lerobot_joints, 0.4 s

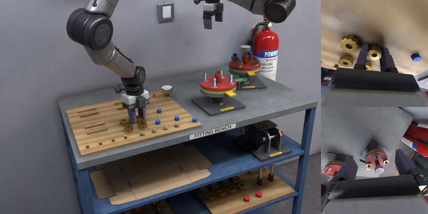R joints 8 22 -22 112 15 -108 0, 417 -242 292, 10 -13 -99, 43 -89 16, 94. L joints -11 41 -51 91 18 -53 60, 166 286 31, 0 0 -100, 19 -98 0, 32. Torso joints 716. Base. Camera -942 685 609, 83 -37 -42, -44 -90 -6
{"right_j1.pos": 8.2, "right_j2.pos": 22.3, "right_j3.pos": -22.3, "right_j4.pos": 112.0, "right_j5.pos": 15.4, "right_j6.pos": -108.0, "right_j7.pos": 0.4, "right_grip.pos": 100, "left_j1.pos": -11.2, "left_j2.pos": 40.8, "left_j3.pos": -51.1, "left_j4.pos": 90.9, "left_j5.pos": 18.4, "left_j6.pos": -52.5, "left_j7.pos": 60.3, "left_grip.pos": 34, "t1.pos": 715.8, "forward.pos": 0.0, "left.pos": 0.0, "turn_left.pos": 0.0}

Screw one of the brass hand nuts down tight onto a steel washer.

{"right_j1.pos": 8.2, "right_j2.pos": 22.3, "right_j3.pos": -22.3, "right_j4.pos": 112.0, "right_j5.pos": 15.4, "right_j6.pos": -108.0, "right_j7.pos": 0.4, "right_grip.pos": 100, "left_j1.pos": -8.1, "left_j2.pos": 44.3, "left_j3.pos": -56.9, "left_j4.pos": 95.2, "left_j5.pos": 18.8, "left_j6.pos": -53.9, "left_j7.pos": 66.2, "left_grip.pos": 21, "t1.pos": 716.0, "forward.pos": 0.0, "left.pos": -0.1, "turn_left.pos": 0.0}
